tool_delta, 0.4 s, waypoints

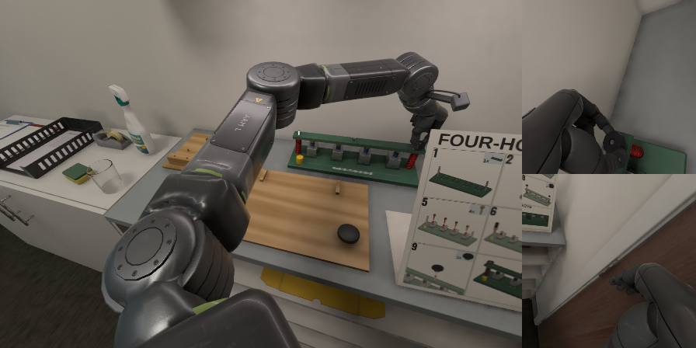R 446 176 -260, 0 100 0, 88 0 47, 96, tips 15 -12 123, 21 106 124, 4 106 125, -13 107 122, -28 104 102. L 402 383 524, 0 100 0, -92 0 -39, 12, tips 19 -28 124, 15 -65 125, 7 -45 63, -10 -42 56, -22 -42 51. Base. Head 62 39. Camera 487, -5 66 75, 100 8 0

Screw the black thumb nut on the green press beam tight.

R500500500500500500500 L500501499500500511488t492483495i503517494m500500500r500500501l501501501 B500500500 E499500
